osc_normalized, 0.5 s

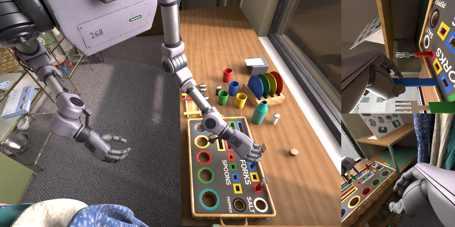R 177 -156 273, 9 72 -69, 96 -25 -14, 26, tips 15 26 125, 22 67 125, 5 67 125, -13 68 122, -33 68 109. L 509 238 175, 56 63 -53, -82 50 -28, 3, tips 15 -35 124, 22 -60 125, 5 -45 63, -12 -43 56, -28 -40 51. Base. Camera 583 -185 851, -54 34 -77, 62 78 -9

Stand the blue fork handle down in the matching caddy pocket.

[0.000, 0.000, 0.000, 0.000, 0.000, 0.000, 0.46, 0.000, 0.000, 0.000, 0.000, 0.000, 0.000, 0.000, 0.000, 0.000, 0.000, 0.000, 0.000, 0.000, 0.000, 0.000, 0.013, 0.009, -0.130, -0.007, 0.049, -0.013, 0.99, 0.000, 0.000, 0.000, 0.000, 0.000, 0.000, 0.000, 0.000, 0.000, 0.000, 0.000, 0.000, 0.000, 0.000, 0.000, 0.000, 0.000, 0.000]
